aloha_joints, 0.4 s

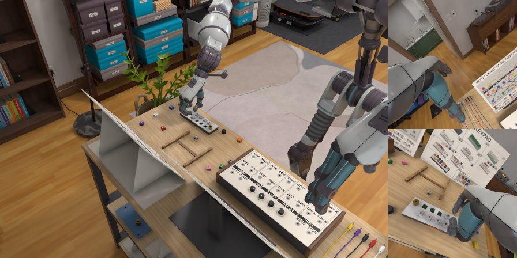R joints 66 68 -78 115 35 -49 57, 618 -311 43, 0 0 -100, 99 13 0, 4, tips 24 40 133, 26 76 135, 8 54 89. L joints 99 64 -59 88 73 -81 20, 770 487 484, 0 0 -100, -100 0 0, 119, tips 22 14 152, 30 -130 154, 6 -130 154. Torso joints 533. Base. Camera 1186 668 936, -38 -65 -66, -86 52 -1
[1.726, 1.117, -1.037, 1.534, 1.272, -1.405, 0.355, 1.00, 0.022, 0.014, 0.152, 0.030, -0.130, 0.154, 0.006, -0.130, 0.154, 1.157, 1.183, -1.368, 2.001, 0.616, -0.861, 0.986, 0.03, 0.024, 0.040, 0.133, 0.026, 0.076, 0.135, 0.008, 0.054, 0.089, 0.533, 0.000, 0.000, 0.000]

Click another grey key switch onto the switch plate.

[1.726, 1.117, -1.037, 1.534, 1.272, -1.406, 0.356, 1.00, 0.022, 0.014, 0.152, 0.030, -0.130, 0.154, 0.006, -0.130, 0.154, 1.154, 1.186, -1.366, 2.000, 0.611, -0.851, 0.991, 0.03, 0.024, 0.041, 0.133, 0.026, 0.076, 0.135, 0.008, 0.055, 0.093, 0.533, 0.000, 0.000, 0.000]
